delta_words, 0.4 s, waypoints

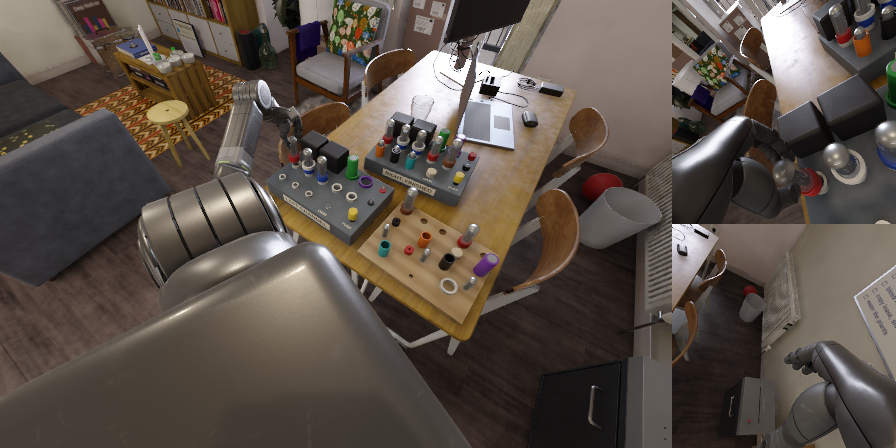R 597 116 32, 0 100 0, 85 0 53, 96, tips 15 -12 123, 21 106 124, 4 106 125, -13 107 122, -28 104 102. L -141 543 709, 0 100 0, -47 0 -88, 23, tips 15 -27 124, 24 -65 126, 6 -65 125, -10 -43 56, -22 -42 51. Base. Head 58 54. Camera 1452, 0 82 58, 100 0 0

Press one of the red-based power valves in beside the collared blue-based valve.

R right 0 tipaway 0 L right 2 up 1 near 1 close 15t502479494i498510497m500509496r500500500l500500500 B500500500
